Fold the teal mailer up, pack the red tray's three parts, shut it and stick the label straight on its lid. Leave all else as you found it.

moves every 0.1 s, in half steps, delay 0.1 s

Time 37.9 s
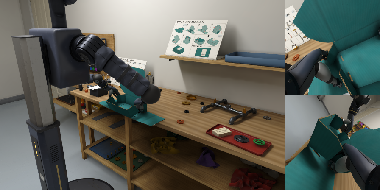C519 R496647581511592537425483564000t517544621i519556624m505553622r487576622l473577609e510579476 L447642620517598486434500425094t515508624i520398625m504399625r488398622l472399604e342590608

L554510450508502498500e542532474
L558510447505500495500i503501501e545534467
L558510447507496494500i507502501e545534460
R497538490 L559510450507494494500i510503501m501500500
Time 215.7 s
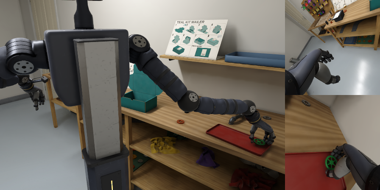C519 R650645478500600500600500507053t515513624i521581625m504581625r487582621l473580609e549581458 L354608519501600500510500401061t515491625i521415625m504415625r487414622l473412609e315557424

Rt500502500i500499500m500499500r500495500l500498500
Rt500510500i500497500m500498500
Rt501517498i499495499m500496499
Rt501517498i499493499
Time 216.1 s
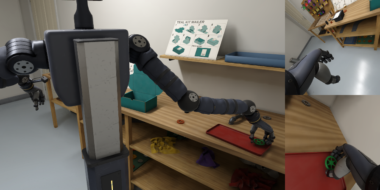C519 R650645478500600500600500507052t515513624i521579625m504580626r487576621l473577609e550581458 L354608519501600500510500401061t515491625i521415625m504415625r487414622l473412609e315557424

Rt501516498i499490499m500493499r500498500l500498500
Ri500489499
hold
hold
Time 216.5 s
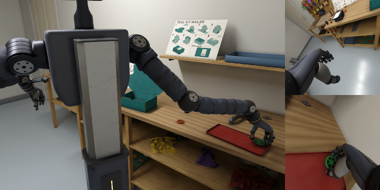C519 R650645478500600500600500507049t515516624i521580625m503580626r488574621l473576609e550581458 L354608519501600500510500401061t515491625i521415625m504415625r487414622l473412609e315557424

R500484500
R500464500
R496440501
R489426505
